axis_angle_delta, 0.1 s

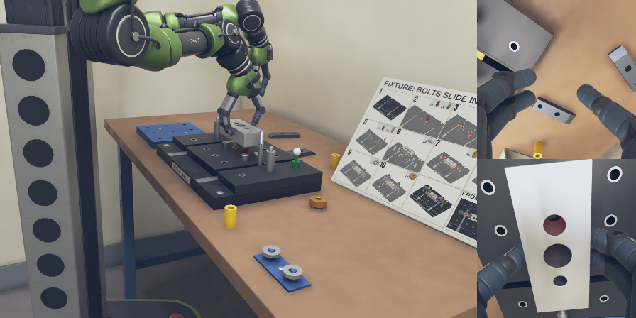R 325 80 120, -1 0 -100, -91 -42 1, 50, tips 0 -33 145, 12 34 147, -12 34 147. L 383 297 174, 0 0 -100, 58 81 0, 38, tips 0 28 145, 12 -27 147, -12 -27 147. Base. Camera 250 -1009 413, 6 94 -33, 100 -5 5

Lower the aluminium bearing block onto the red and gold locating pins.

right position: 0.1 0.0 -0.4; rotation: -0.07 0.96 0.27 0.9; gripper: 3.5; thumb: 0.0 2.7 -0.9; index: 0.0 -2.4 -0.6; middle: 0.0 -2.4 -0.6
left position: 0.0 0.0 0.0; gripper: 3.8; thumb: 0.0 0.0 0.0; index: 0.0 0.0 0.0; middle: 0.0 0.0 0.0
base: 0.0 0.0 0.0
